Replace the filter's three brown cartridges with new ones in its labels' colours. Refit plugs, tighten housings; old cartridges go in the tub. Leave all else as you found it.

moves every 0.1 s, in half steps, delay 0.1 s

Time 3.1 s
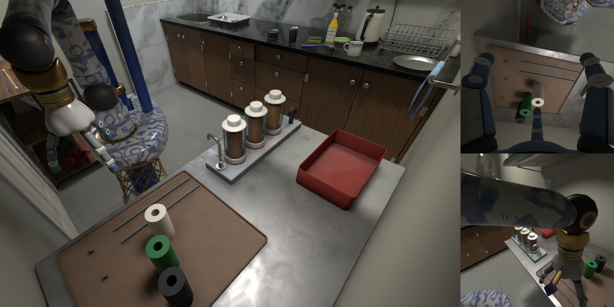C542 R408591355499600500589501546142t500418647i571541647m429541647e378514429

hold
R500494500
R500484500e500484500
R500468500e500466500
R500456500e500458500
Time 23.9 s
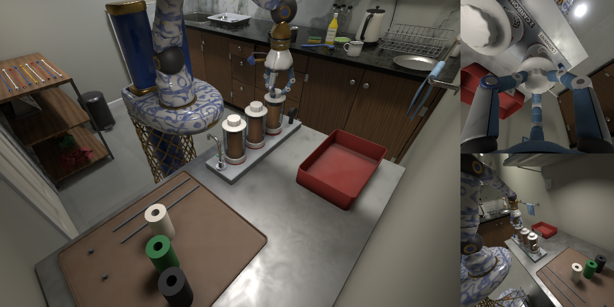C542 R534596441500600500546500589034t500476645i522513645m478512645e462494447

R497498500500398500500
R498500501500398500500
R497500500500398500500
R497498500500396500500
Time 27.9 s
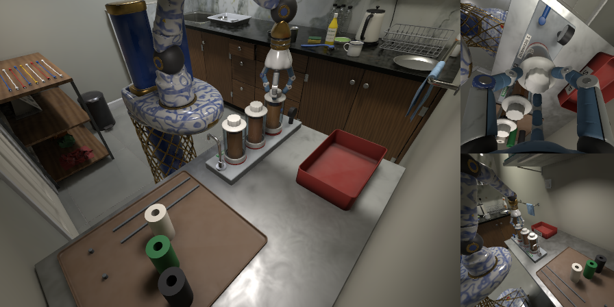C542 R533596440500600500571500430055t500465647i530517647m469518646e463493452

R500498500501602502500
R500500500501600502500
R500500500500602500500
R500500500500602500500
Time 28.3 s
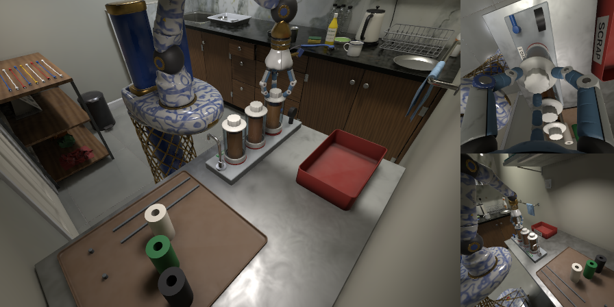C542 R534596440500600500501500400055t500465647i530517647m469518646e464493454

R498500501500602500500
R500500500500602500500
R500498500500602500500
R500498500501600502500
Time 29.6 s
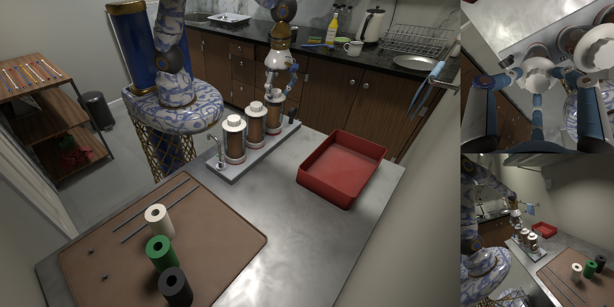C542 R534596441500600500401500514055t500465647i530517647m469518646e465492458

R500500500500490500500t500510500i491495500m507496501
R499500498500474500500t500512500i489494500m510494500
R499498498500454500500t500502500i498499500m505497500
R500498500500428500500t500508497i489494496m511493496
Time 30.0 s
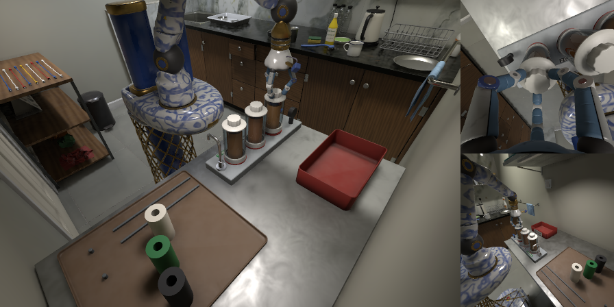C542 R534596440500600500400500504041t500473647i524514647m474515647e465492458

R498500501499406498500t500519491i477486487m523487488
R500500500499398498500t500529485i466479476m534481477
R500498500500396500500t500526487i469480479m531483480
R500498500500396500500t500529485i467479476m534482477
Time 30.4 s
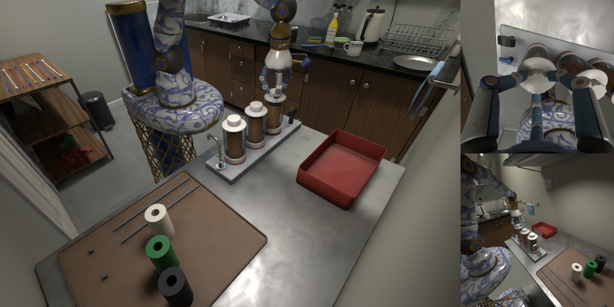C542 R534596440500600500418500442035t500475646i521513646m477512646e464492457

R498498501499398498500t500529484i466478474m536481475
R497498500499396498500
R499498498500396500500
R499498498500396500500i465479474
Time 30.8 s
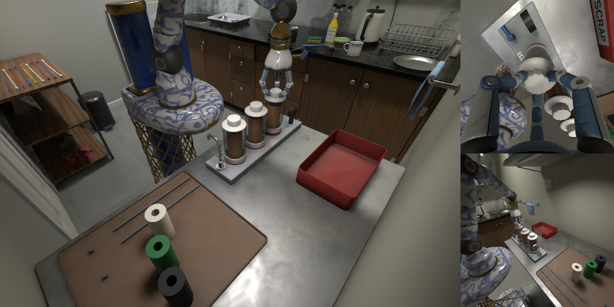C542 R534596441500600500484500401034t500475646i521513646m478512646e464492455

R499498498499396498500
R499498498499396498500
R499498498500396500500
R499498498500398500500
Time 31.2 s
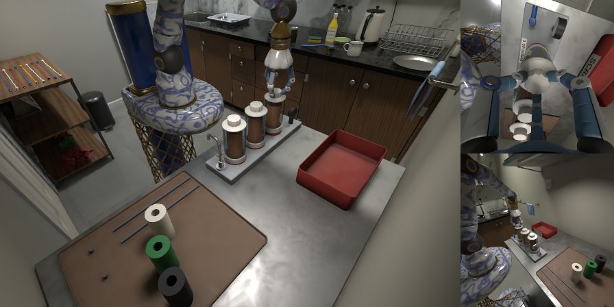C542 R534596441500600500551500414034t500475646i521513646m478512646e463493453

R499498498499396498500
R499498498499396498500
R499498498500396500500
R499498498500396500500
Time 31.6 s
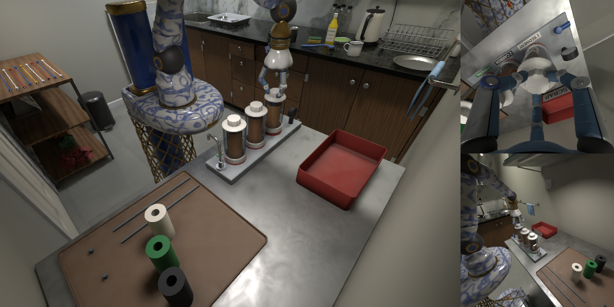C542 R533596441500600500597500476034t500475645i521513646m478512646e463493452

R499498498499396498500
R499498498499396498500
R500498497500396500500
R500498497500396500500
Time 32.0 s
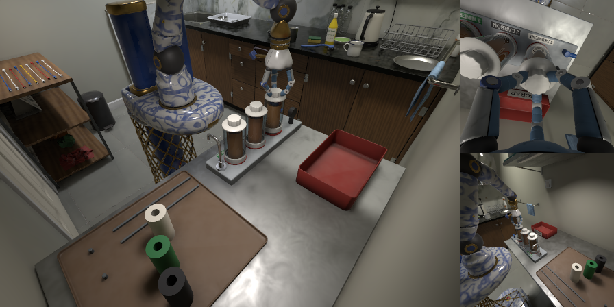C542 R533596441501600500585500553034t500476645i521514646m478512646e462493449

R499498498500396500500i465477473m536481475
R499498498500396500500
R500498500499396498500
R500498500499396498500
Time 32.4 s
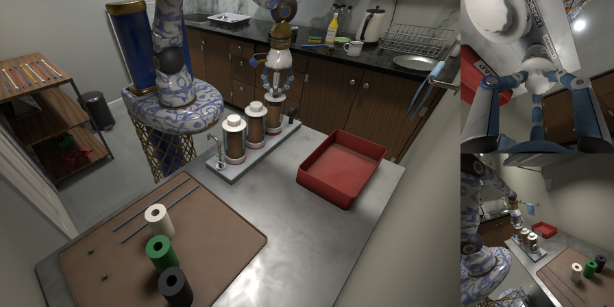C542 R533596440500600500511500599034t500476645i521514646m478512646e462494446

R499498498500396500500
R499498498500396500500
R499498498500396500500
R497498500500396500500
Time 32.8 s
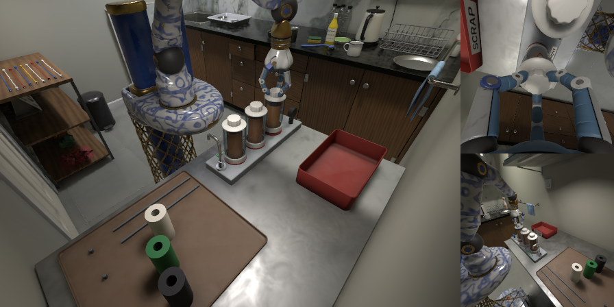C542 R534596440500600500437500578034t500476645i521513646m478512646e461495442

R497498500500396500500
R497500500500400500500e493518451
R496502501500406500500e493542405
R496496498500438500500e492546408
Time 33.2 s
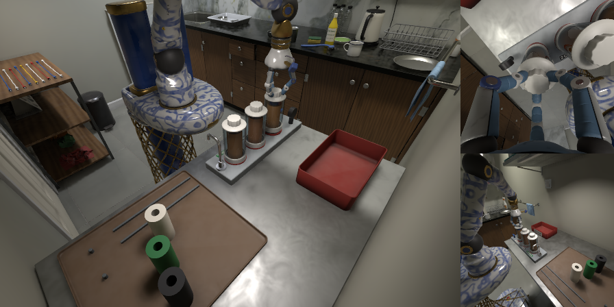C542 R534595441500600500401500510034t500475645i521513646m478512646e460497435

R496494498500476500500e493528449
R497494500i466478474m537483475
hold
hold
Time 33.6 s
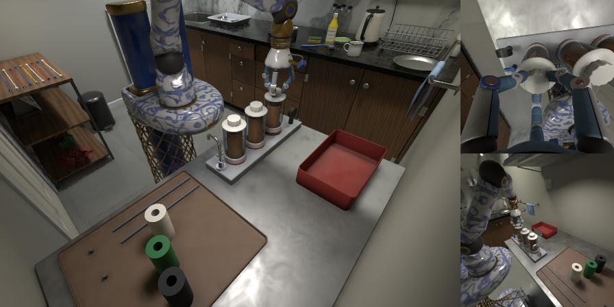C542 R534595441500600500402500482034t500475646i521513646m478512646e459504422

R497492500t500518492i477486487m524489488e498502494
Rt500503499i496497499m504498499e498506490
R497492500500504500500t500499500i501500500m499500500
R497492500500508500500t500499500i501501500m499501500e498506490
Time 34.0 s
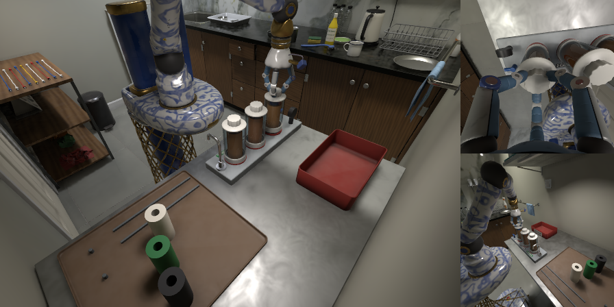C542 R534595441500600500402500482035t500474646i521513646m477512646e459504421

R497494500500508500500t500499499i501501499m499501499e500510486
R499498498500510500500t500499499i501501499m498501499e501510487
R500502500500524500500t500494500i507504500m494504500e501508492
R500504500500540500500t500492500i508504500m494504500
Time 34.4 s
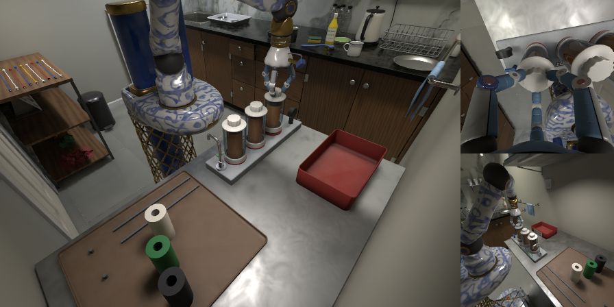C542 R533594440500600500401500488040t500471646i523514646m475513646e459506418

R500504500500562500500t500494501
R500502503500578500500t500498500m498502500
R498502501500586500500e502472545
R500502500500588500500
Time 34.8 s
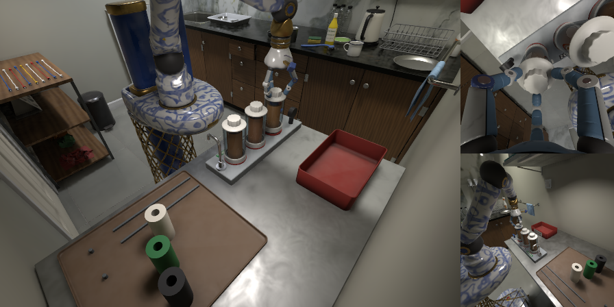C542 R533595441500600500405500532055t500464646i530517646m469517646e459503422

R500500500500588500500
R500500500500588500500
R500500500500588500500
R501498502500582500500
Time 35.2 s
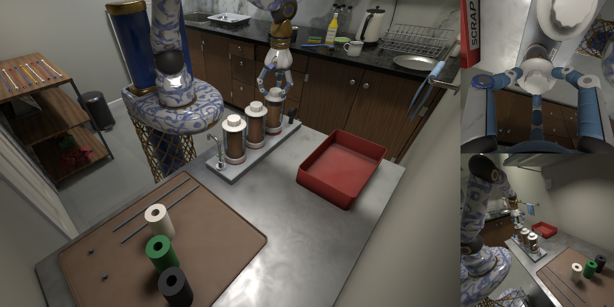C542 R533595440500600500439500579055t500465646i530518646m470517646e460498431

R500498500500550500500
R500500500500516500500
hold
hold
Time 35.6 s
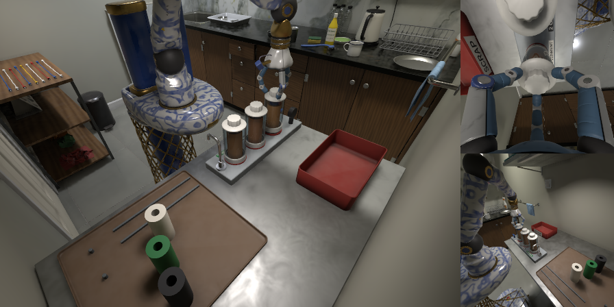C542 R533595440500600500483500599055t500465646i530518646m470517646e460497436

R500498500500496500500t500502501i498499501m502500501
R500500500500490500500t500507501i494496501m507497501
R500500500500476500500t500511500i490494500m510495500
R499498498500460500500t500507500i495497500m505497500
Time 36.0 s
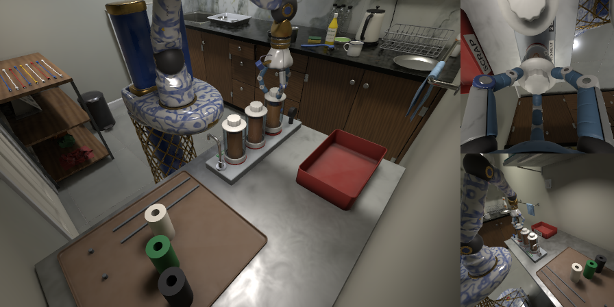C542 R533595441500600500480500598051t500467647i529517647m471517647e460497435

R499498498500438500500t500509497i488493496m511493496
R500500500500420500500t500517492i478487488m524487487
R500500500500412500500t500523488i472483482m532484481
R499498498500410500500t500522489i473485483
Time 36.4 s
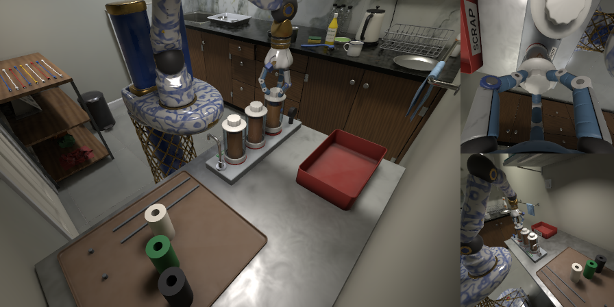C542 R534595440500600500439500579036t500475646i522512646m476513646e460499431

R497498500500410500500t500524488i470484480m533482479
R498498501500412500500t500526486i466482477m535480476
R500500500500412500500t500527485i465481475m537479474
R500500500500418500500e502536450
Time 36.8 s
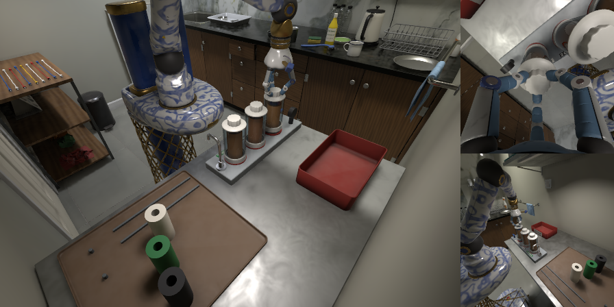C542 R533595440500600500403500522034t500476645i522512645m477513646e459503423

R500496500500450500500e502532457
R500492500500482500500
Rt500524487i467483478m534481477
Rt500519492i474487485m528485484
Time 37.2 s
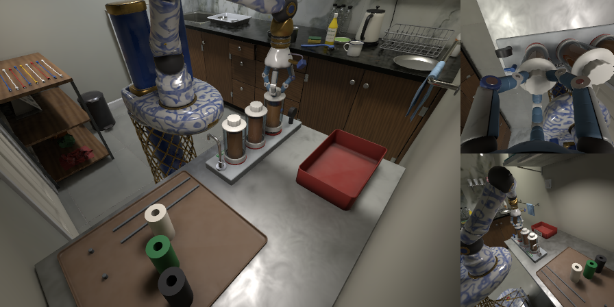C542 R534594440500600500402500482034t500476645i521512645m477513646e460508415

Rt500518492
hold
R500494500e500506493
R500476500500504500500e494508487
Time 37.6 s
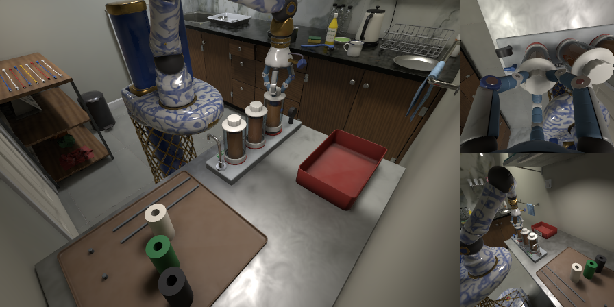C542 R534594440500600500402500482034t500476645i522512646m477513646e460508415

R499452498500508500500e489504491
R498424501500516500500t500520491i472487484m529484483e484488509
R498406501501526502500t500523488i469485480m533482479
R500398503501532502500t500526486i466483477m536481475
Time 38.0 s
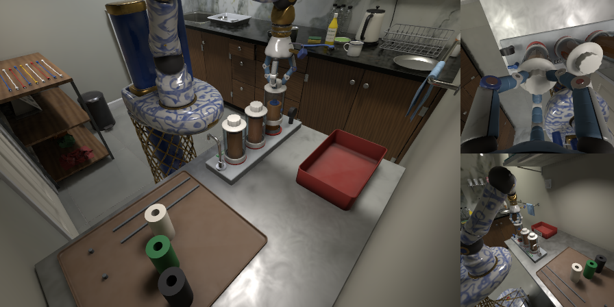C542 R534584440500600500401500489034t500476645i522512646m477513646e457508414

R500398500500532500500t500527485i465482475m537480473
R502414496500526500500
R505436489500522500500
R514464468501520502500
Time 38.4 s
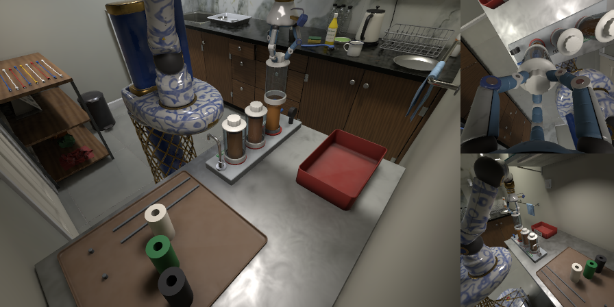C542 R534563440501600500401501512034t500476645i521512645m477513646e454502422

R524490447498522501500
R533514428498526501500
R537528416500530500500
R529538409500532500500
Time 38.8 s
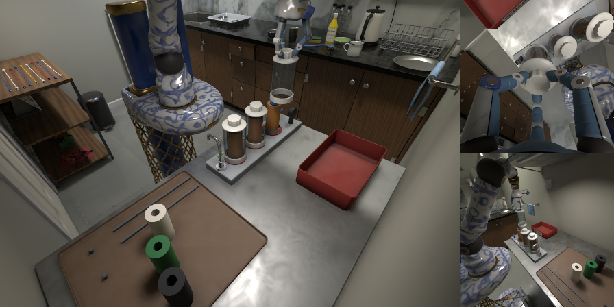C542 R537559431500600500404500527034t500477645i521512645m477513646e458504421

R520542406499532498500
R505544409499532498500
R489544410499532498500
R470544411497532500500
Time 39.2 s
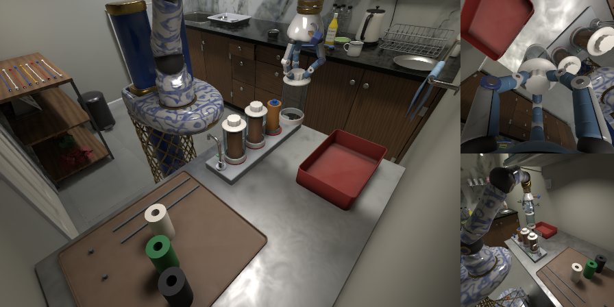C542 R543568412500600501413499549034t500477645i521512645m477513646e462510415

R457542418497532500500
R452546424499532498500e461510476
R453554433500530500500t500526486i464483475e463514475
R458564444500530500500e474512479
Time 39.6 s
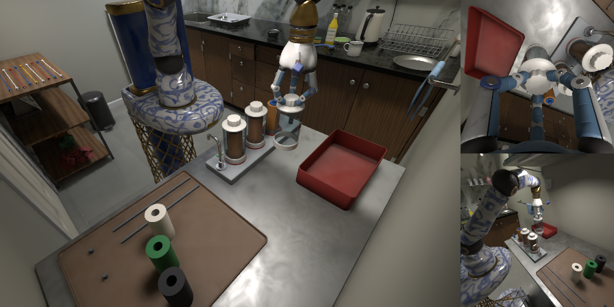C542 R535579391500600500430500571034t500477645i521512645m477513646e455512409

R469570458498530501500e485506489
R480578475498528501500e498510490
R490578485500526500500
R495560493500520500500
